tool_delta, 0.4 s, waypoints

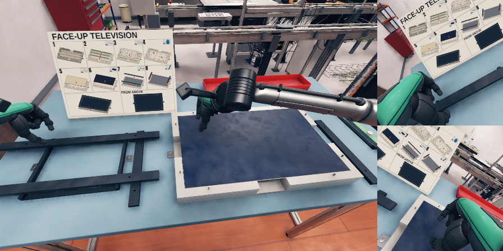R 39 364 370, -17 99 2, -11 -4 99, 23, tips 15 19 125, 15 70 126, 6 43 74, -10 40 66, -22 39 60. L -403 364 317, 16 99 6, 13 4 -99, 22, tips 15 -20 124, 15 -70 125, 6 -44 74, -10 -40 66, -21 -39 60. Base. Head -6 40. Camera 444, 1 72 69, 100 -1 0

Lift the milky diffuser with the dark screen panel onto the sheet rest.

R398487483502513500487t500509500i500493500m500500500r500499500l501500499 L594515516498512500489t500492500i500506500m500500500r500500500l500500500 B500500500 E500499
